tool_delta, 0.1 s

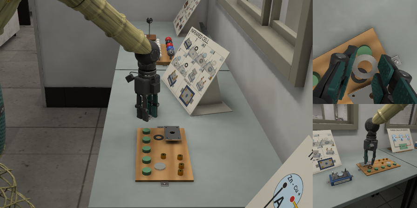R -21 637 1263, 1 100 0, 69 -1 73, 33. Camera 728, 1 43 90, 100 -2 0

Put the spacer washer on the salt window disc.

R538539496500500500497
